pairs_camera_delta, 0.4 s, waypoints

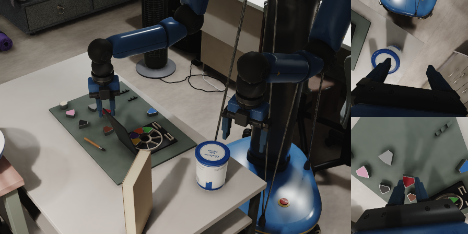R -223 -18 1592, 0 79 61, 99 -10 14, 29. L 182 60 1296, 0 79 61, 87 31 -39, 94. Base. Camera 1004, 1 -79 -61

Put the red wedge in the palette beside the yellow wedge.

R: position x=+58 y=+14 z=-66 rotation rx=+0.2 ry=-23.1 rz=-18.1 grip=-5 | L: position x=+0 y=+0 z=+0 | base forward=+0 left=+0 turn_left=+0.0
